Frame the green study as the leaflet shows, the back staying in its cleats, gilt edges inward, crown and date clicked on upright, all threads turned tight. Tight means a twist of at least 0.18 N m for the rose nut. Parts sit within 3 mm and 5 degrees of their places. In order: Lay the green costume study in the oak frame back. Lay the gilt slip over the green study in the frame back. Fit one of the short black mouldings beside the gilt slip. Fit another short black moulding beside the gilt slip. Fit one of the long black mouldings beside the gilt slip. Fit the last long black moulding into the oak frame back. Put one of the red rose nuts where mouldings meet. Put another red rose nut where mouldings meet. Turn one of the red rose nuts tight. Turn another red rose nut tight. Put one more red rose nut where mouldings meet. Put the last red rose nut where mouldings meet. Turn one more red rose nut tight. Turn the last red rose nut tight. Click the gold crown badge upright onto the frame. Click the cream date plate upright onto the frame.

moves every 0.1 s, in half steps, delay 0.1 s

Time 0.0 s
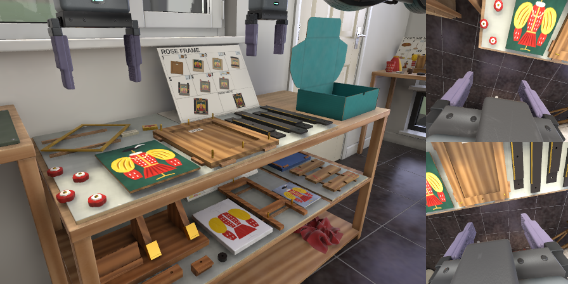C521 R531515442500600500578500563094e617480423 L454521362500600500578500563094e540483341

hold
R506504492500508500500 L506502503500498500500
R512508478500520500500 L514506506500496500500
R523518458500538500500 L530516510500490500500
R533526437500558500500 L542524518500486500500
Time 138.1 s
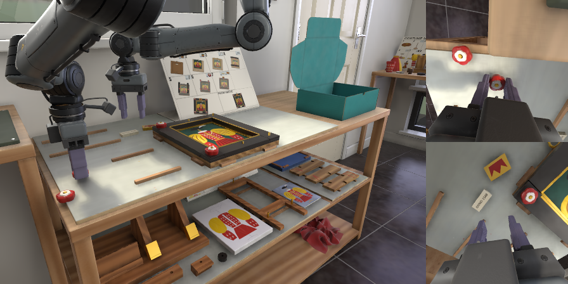C521 R433563460500600500600500497046e523501453 L420575392499600500445500584032e472489335

R498500482500480500500 L502448486500494498500e507504495
R494502467500460500500 L505462474500488498500e517512494
R492502447500440500500 L509478459500482500500e537522490
R492502433500426500500 L510490449500478500500e554528490
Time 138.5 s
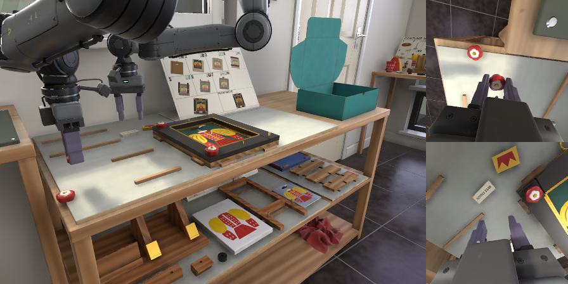C521 R432564453500600500597500526046e522501454 L421566387499600500439499579032e477492332

R490502428500418500500 L513498445498476500500e561528493
R489502426500416500500 L513500443498476500500e561524493
R488502428500416500500 L513498445500476500500e554518490
R489502426498416500503 L513498443500476500500e547516492
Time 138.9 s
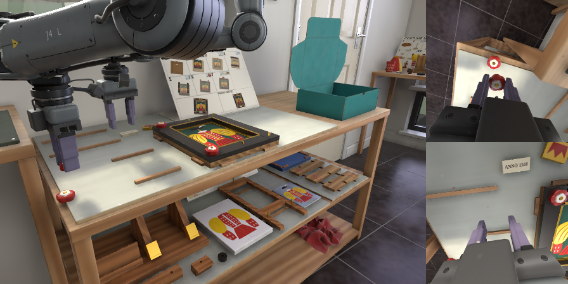C521 R430564437500600501562499579046e517501455 L423565374500600500425500566032e490497331

R491502426498416500500 L511498443500474500500e543514493
R491500426500416500500 L513500443500474500500e543512495
R488500428500418500500 L513498445498476500500e541508495
R489502426500418500500 L513498445498476500500e537506496
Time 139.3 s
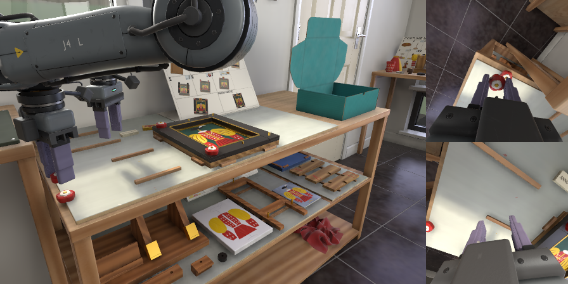C521 R428564420500600501502499600049e509501453 L426565362500600500414500551032e499499329

R489502426498416500500 L511498445500476500500
R491502426498416498500e440490481 L511498443500476500500
R491502424500416500500e434486480 L513498443500476500500
R488502428500418500500 L511498443500476500500
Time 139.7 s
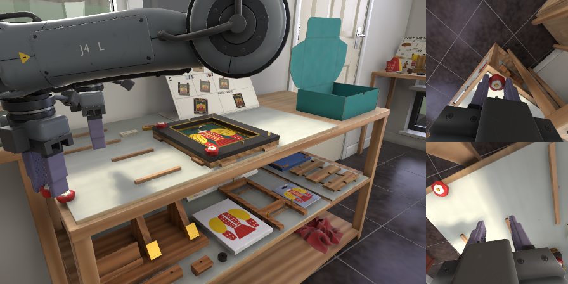C521 R425565404500600500441499580049e496499450 L429564349500600500406500534032e506500329

R488502428500418498500 L513500443500474500500
R489500426500416500500 L513498445498474500500
R489500424498416500500 L513496443498476500500
R490502428500418498500 L513498445500476500500
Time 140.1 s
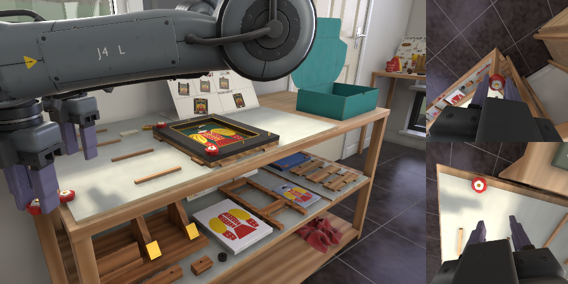C521 R423565387500600500404500528049e481493444 L431564336500600500401500515032e512501330

R490504430500420500500 L512498447500476500500
R490508434498426500500 L510498449500478500500
R494520453498446500500 L508500463500484500500
R497530471500466500500 L505500478500490500500
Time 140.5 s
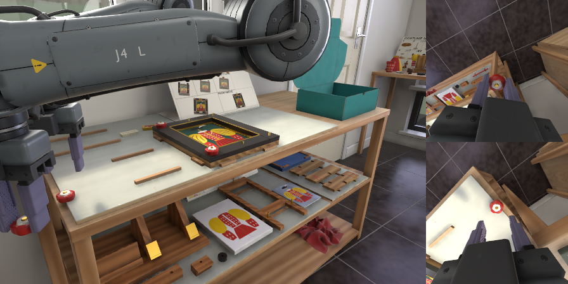C521 R421568374500600500403500475049e468484436 L434564326500600500400500499032e515501331

R499530488500484500500 L503500492
R498522496 L500498498
R498512500
R500504500500500500500
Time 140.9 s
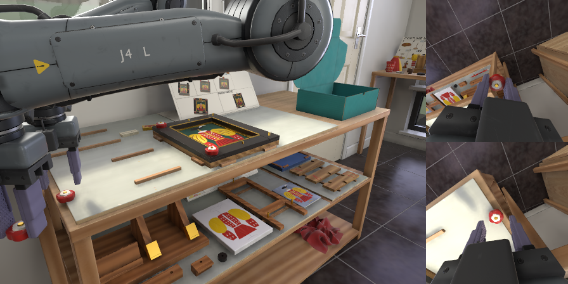C521 R420573372500600500405500468049e466482433 L434563325500600500400500497032e515501332

hold
hold
R502506500
R502514500
R502524498
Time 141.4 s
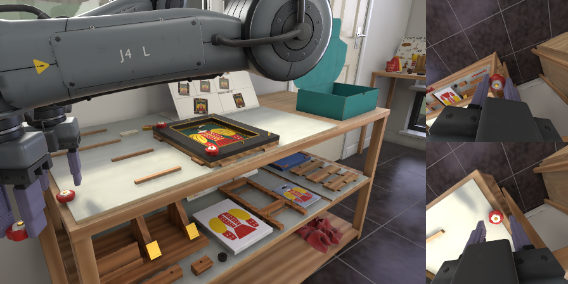C521 R421574372500600500405500468049e466482433 L434563325500600500400500497032e515501332

R502528496
R502524498
R502516498
R500508500
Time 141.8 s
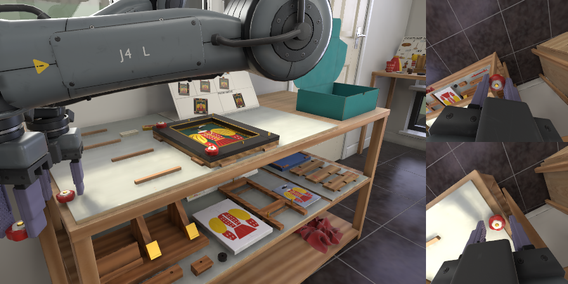C521 R421579372500600500405500468049e466481430 L434563325500600500400500497032e515501332

hold
hold
R500500500500500500473
hold
hold
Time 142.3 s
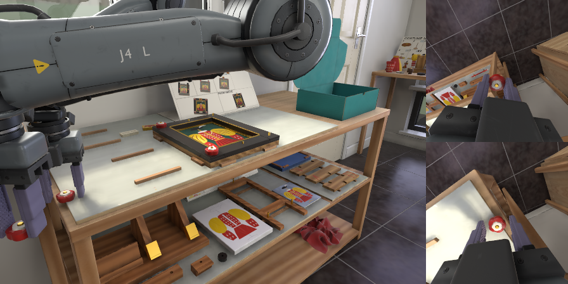C521 R421580372500600500405500468048e466481430 L434563325500600500400500497032e515501332

hold
hold
hold
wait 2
R500488500
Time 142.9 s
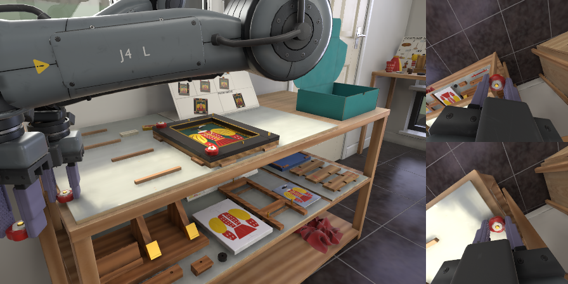C521 R421580372500600500405500468032e466481430 L434563325500600500400500497032e515501332

R502474500
R502458502 L502500502
R503444504500496500500 L505502507500498500500
R506448521500484500500 L520502520500494500500
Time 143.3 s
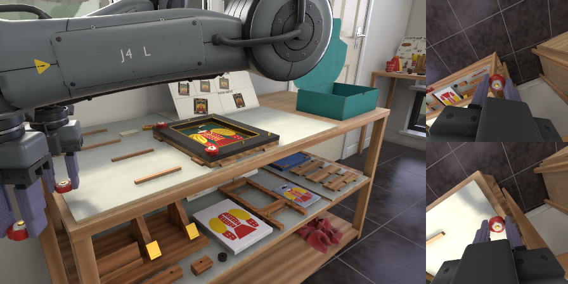C521 R422571372499600500406499467032e467483435 L434563325500600500400500496032e515501332

R514462538500472500500 L536500539500488500500
R523482557500458498500 L555502559500482500500
R528496570500448498500 L568504573500480500500
R529500574500444498500 L571504577500478500500e584486472
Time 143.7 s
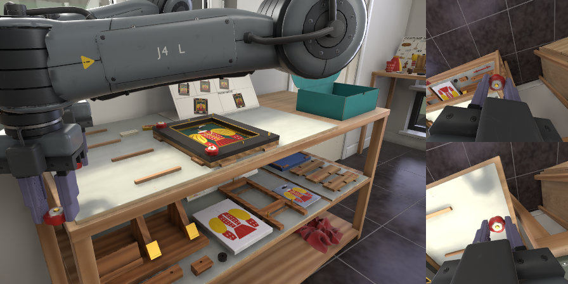C521 R426566384499600499420499440032e469487447 L445564337500600500401500484032e528500331

R529500576502444498500 L571502577500476500500e580482457
R529502576502444500500 L573502579500478500500e565480445
R529502574500444500500 L571502579500478500500e546482437
R529500574500444498500 L573504579502478500500
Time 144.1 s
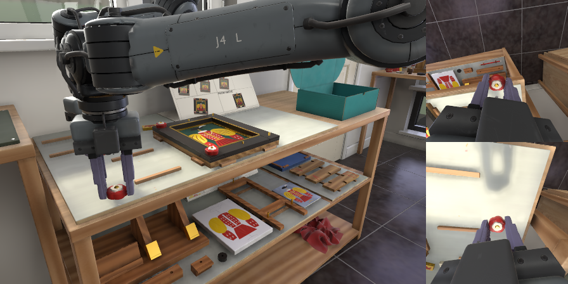C521 R432566400499600500452499412032e472488463 L462564355500600499406500467032e542496320

R527500574500444498500e503486579 L573504579502478502500
R527500574500444500500e488468587 L571502577500476500500
R527500576500444500500e477452590 L571502577500476500500
R527500578500444498500e484450585 L571502583502478500500
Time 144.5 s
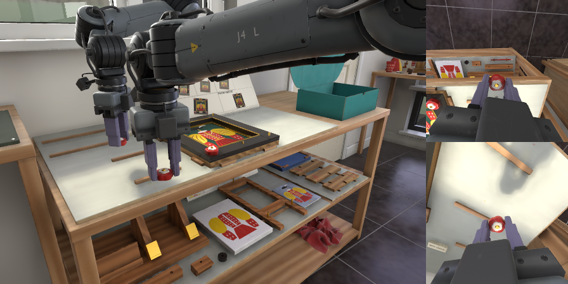C521 R439566417499600500494500400032e470482482 L478565372499600499413499451032e538494306

R529500576500444498500e503460577 L573502579502478500500
R529500574500444498500 L573502577500476498500
R529500574500444500500 L575504577500476498500
R527500576500444500500 L573504579500478500500
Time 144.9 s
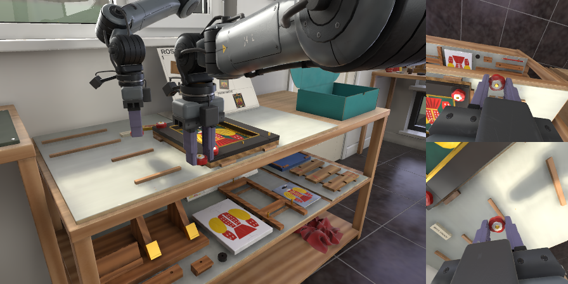C521 R445566433500600500537500407032e472474499 L494565389500600500423500436032e525497307

R529500574500444500500 L573502577500478500500
R526500572498446500500e535470561 L570500575500478500500
R524500565498450498500e534472552 L564500568500480500500
R520500549500462500500 L548502552498486500500
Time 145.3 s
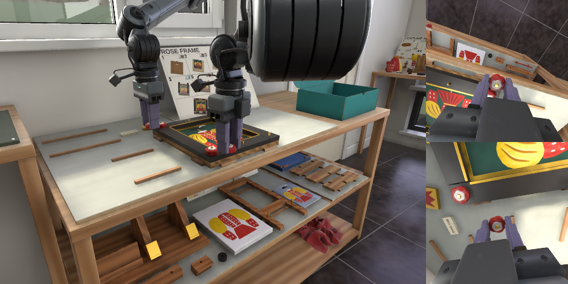C521 R451566449500600500571500430032e479466512 L510566405499600500434500424032e518501324

R511500529500476500500 L530500532498490500500
R505502513 L512500514
R500500502500498500500 L504500502
R500500500
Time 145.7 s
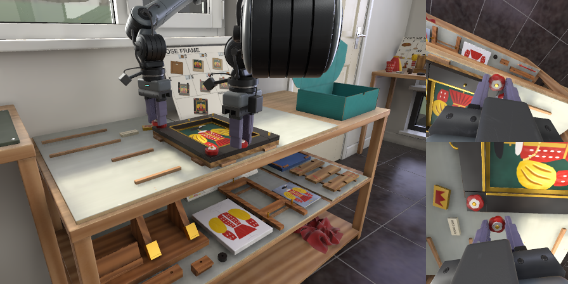C521 R453566453500600500578500438032e481464515 L514566410499600499438499422032e518501330

hold
B500499499
B497494491
B493485476
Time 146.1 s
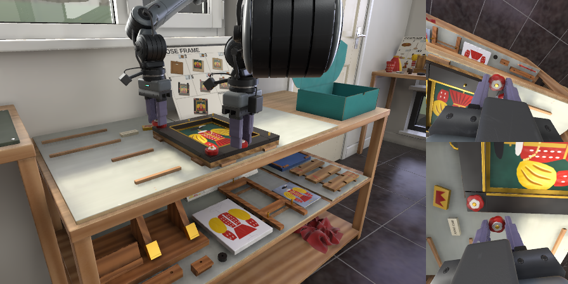C521 R453566454500600500578500437032e483464516 L514566410499600499437499422032e518501331

B488474459
B483466446
B480461438
B479459435
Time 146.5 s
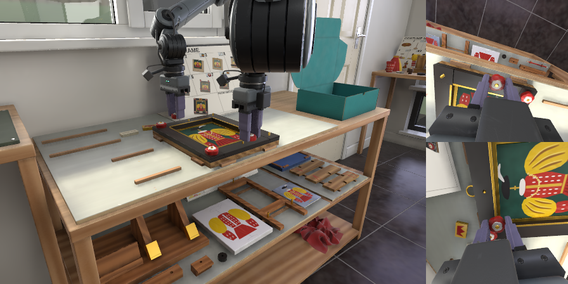C521 R471566479500600500567500426032e510464535 L524566426499600500426499433032e516501347

B480461437
B482465443
B486473455
L497500496 B491482470
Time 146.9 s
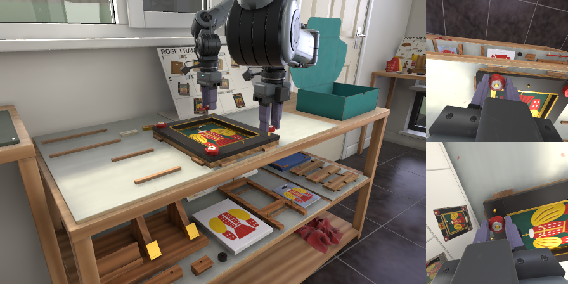C521 R496566503500600500553500415032e543464551 L539566442499600500415499447032e517501364

B496492487
hold
hold
hold
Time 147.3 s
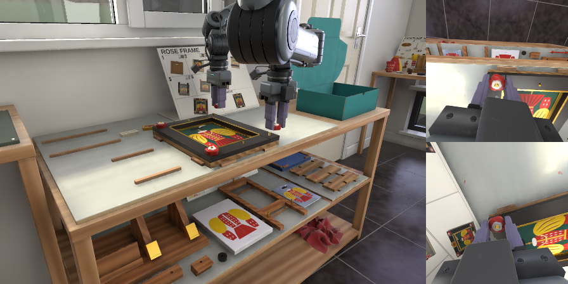C521 R499566505500600500551500414032e548464553 L541566442499600500414499449032e517501366

hold
hold
hold
R495504495 L496504507
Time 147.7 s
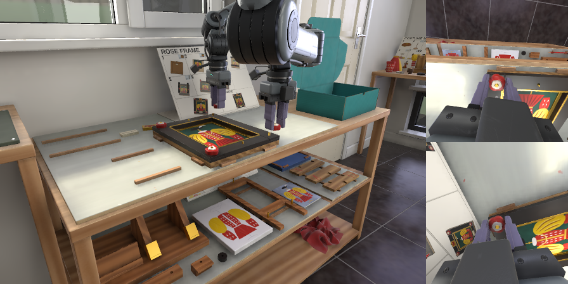C521 R499566505500600500551500414032e548464553 L541566443499600500414499449032e517501366

R487508491 L493508512
R480512486 L490510517e532498511
R478514485 L488514519e539498515
R485512491 L491512515e533498510
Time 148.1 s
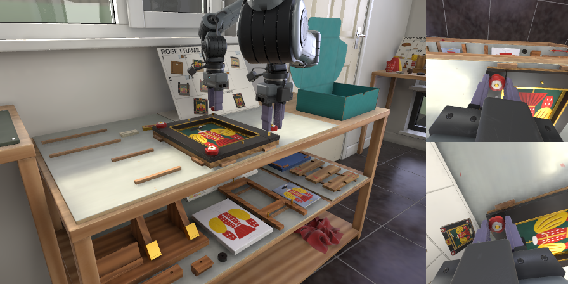C521 R496568502500600500551500414032e544467550 L539568446500600500414500449032e524501369

R493510496 L496508507e522498505
R497508497 L499508502e519496502
R500508498 L500508500e521498501
R500508500 L500508500e520496499
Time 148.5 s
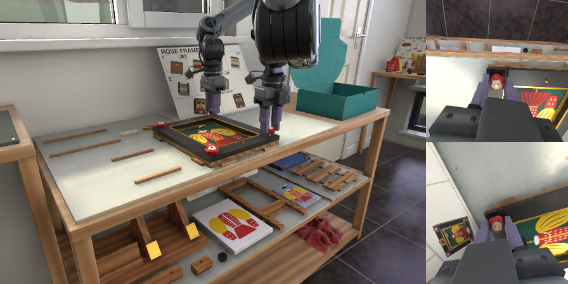C521 R495570502500600500551500414032e543468549 L538570447500600500414499449032e529500369

R500508500 L500508500e520496499
R500508500 L500508500e521496501
L500506500e516498500
R500502502
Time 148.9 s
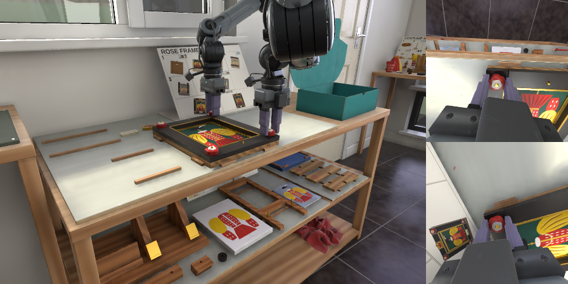C521 R495572501500600500551500414032e543468548 L538572447499600500414499449032e533499369

hold
hold
R502502501500544500500 L500502500500546500500
R502502501500590500500 L500502500500590500500e468506489
R500502500500604500500 L500502500500604500500
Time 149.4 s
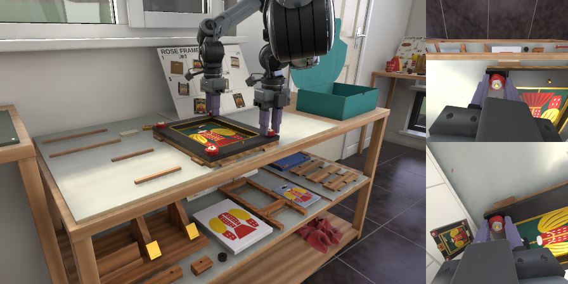C521 R495572502500600500529500404032e545470548 L538572447500600500405500470032e529500368

R500502500502606500500 L500502500498606500500
R500502500500608500500 L500502500498608500500
R500502500500608500500 L500502500500608500500
R500502500500608500500 L502502500500608500500
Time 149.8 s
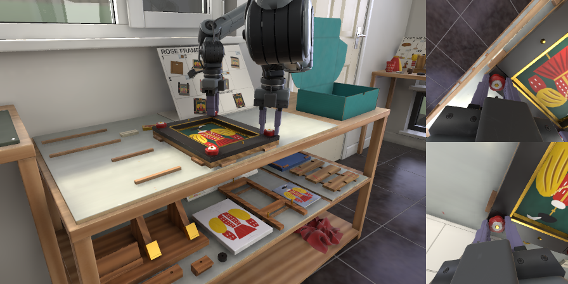C521 R495572502500600500451500413032e550474545 L538572447499600500412500548032e521501365

R500502500500606500500 L502502500498608500500
R500502500500606500500 L502502500498608500500
R500502500500608500500 L502502500500608500500
R500502500500608500500 L502502500500608500500
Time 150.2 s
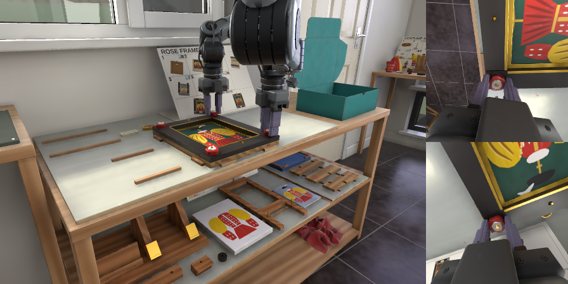C521 R495572502500600500403500475032e555478541 L538572447499600500475500597032e516501362

R500502500500608500500 L501502498498608500500
R500502500500608500500 L501502498498608500500
R500502500500608500500 L501502498498608500500
R500502500500606500500 L501502498498606500500
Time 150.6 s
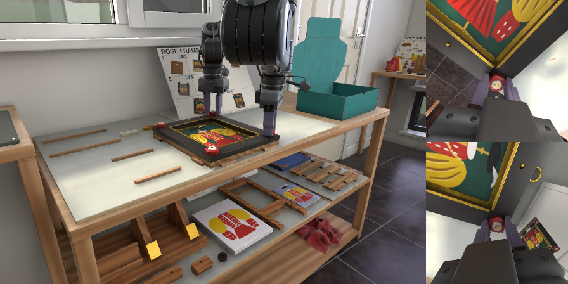C521 R495572502500600500415500553032e559483536 L538572448499600500553500585032e513501362

R498502500500606500500 L501502498498606500500
R498502500500608500500 L501502498498606500500
R498500500500608500500 L501502498498606500500
R498500500500608500500 L501502498498606500500e487500524
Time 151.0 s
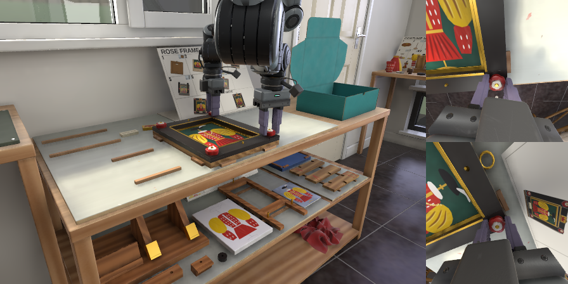C521 R495572502500600500480500598032e564488528 L538572448500600501598500519032e511501363

R498500500500608500500 L501502498499606502500
R498500500500608500500 L500502498499606502500
R496500501500606502500 L500502498499604502500
R496500501500606502500 L500502498499604502500
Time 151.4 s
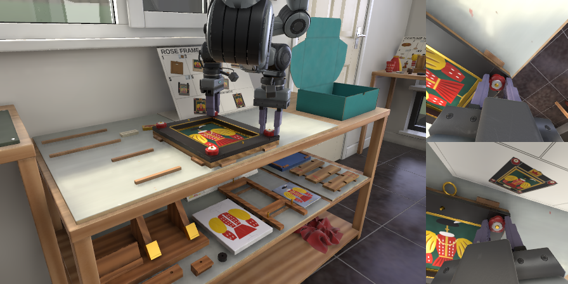C521 R495572502500600500558500581032e569494517 L538572448500600501581500441032e507501369

R496500501500608500500 L500500498498604500500
R496500501500608502500e522522412 L500500498498606500500
R496500501500606502500 L500500498499606502500
R496500501500606500500 L500500498498604500500
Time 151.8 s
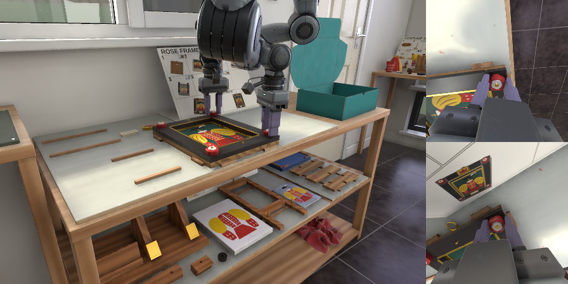C521 R495572501500600500599500514032e573499499 L538572447500600500513500401032e501500378

R496500501500608502500e523504420 L500500500498606500500
R496500501500606502500e529500425 L500500500498606500500
R496498501500606502500 L500500500498604500500e445470559
R496498501500606502500e517494453 L500500500498604500500
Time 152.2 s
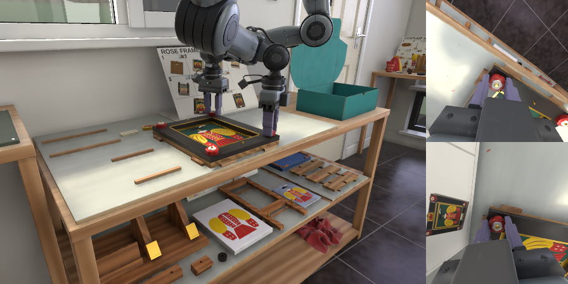C521 R495572502501600500578500437032e578499484 L538572447499600500437500422032e490495389

R496498501500606502500 L500500500498604500500
R496498499500610502500e501498463 L500500498498606500500
R496498499500600502514 L500500498498598500514
R498498499500566502500 L500500498498560500500
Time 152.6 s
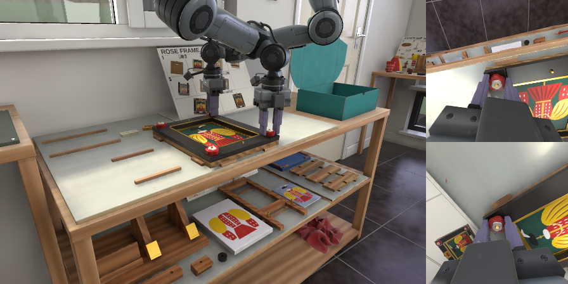C521 R495572502501600500511500401032e579498476 L538572447499600500400499491032e482487400

R498498500500522502500 L500500498498520500500
hold
R498500499
R500502498500500500500
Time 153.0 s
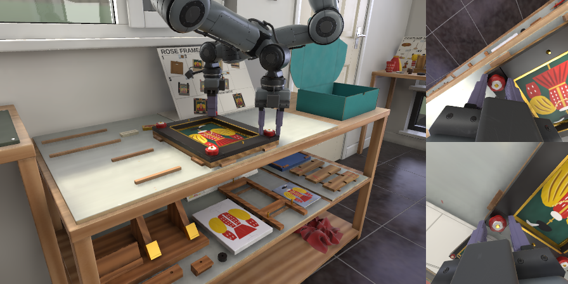C521 R495572502500600500491500400046e579498476 L538572447499600500400499509046e481487401

hold
L500500502
hold
hold
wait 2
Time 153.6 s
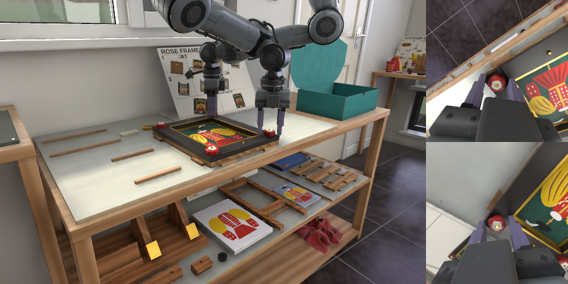C521 R495572502500600500491500400046e579498476 L538572447499600499400499509046e482487402

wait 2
R498500499500454500500 L500500500500456500500
R498500499500410500500 L500500500502410500500
R502500500500396500500 L502500500502394500500
R502500500498394500500 L502500500500394500500
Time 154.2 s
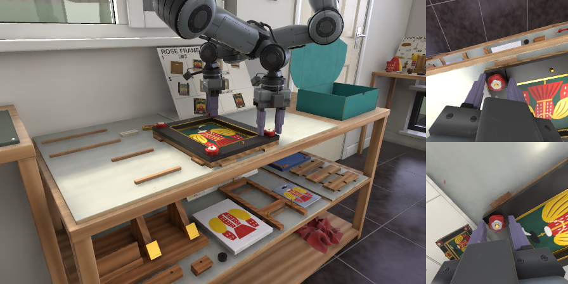C521 R495572501500600500543500410046e580498478 L538572447500600500410500456046e486491395

R500500500498394500500 L500500500500396500500
R498500500500394500500 L500502500500394502500
R500500500500396500500 L500500500500394502500
R502500501500396500500 L500500500500394502500
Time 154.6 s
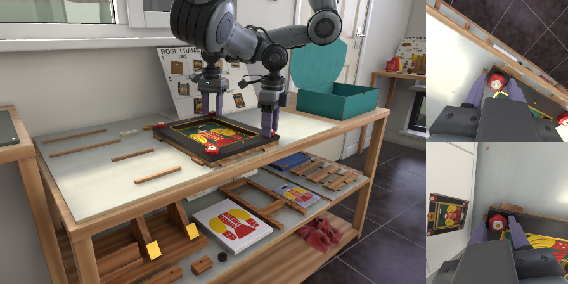C521 R495572501500600500595500470046e580498480 L538572447500600499470499405046e496497384

R500500500500394500500 L500500500500394502500
R498500500500394500500 L500500500502396501500
R500500502500396498500 L500500500502396501500
R500500500500396498500e481504530 L500500500502396500500
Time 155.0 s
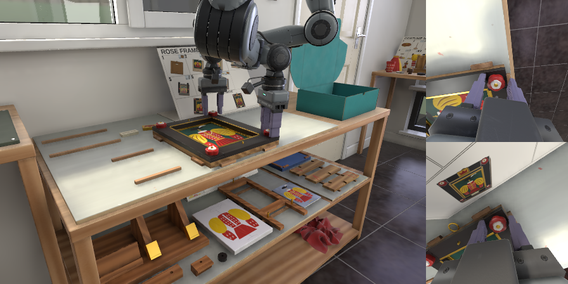C521 R495572502500600501587500549046e578499485 L538572447499600499549500413046e505500374

R500500500500394500500 L500500500502394500500
R498500500498396500500 L498500500500396502500
R500502500498396499500e477498547 L500500502500396502500
R500500500500394498500 L500500500502396501500
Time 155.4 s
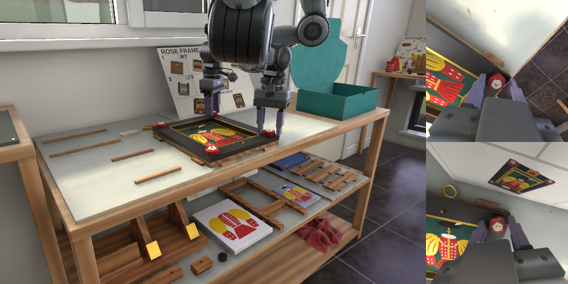C521 R494572501500600500524500597046e574499495 L538572447499600499597500476046e510501367

R500500502500396500500 L500500500502396501500
R500502500500396500500 L500500500502394500500
R502502500500396498500 L502500500502394500500
R500500500500396498500 L500500500502396501500
